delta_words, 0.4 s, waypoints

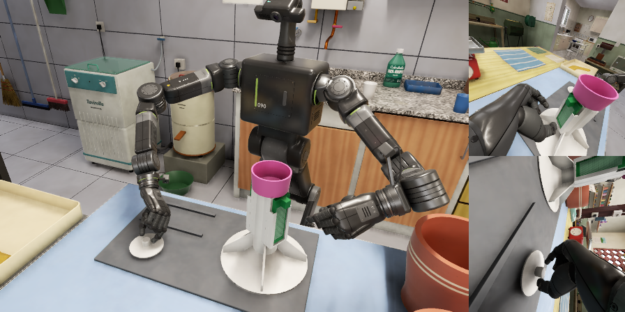R -241 663 713, -35 77 -54, 84 1 -54, 20, tips 15 22 124, 15 71 125, 6 44 75, -10 40 67, -21 39 60. L 202 466 577, -49 64 59, 78 2 63, 20, tips 15 -23 124, 15 -72 125, 6 -43 74, -10 -40 66, -22 -40 59. Camera 712, 1 48 88, 100 -2 0

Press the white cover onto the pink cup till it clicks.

R left 5 down 14 near 7 tipaway 0 close 7t500504500i500494500m500500501r500500499l500500500 L right 0 open 1t501500500i500500500m500500500r500500500l500500499
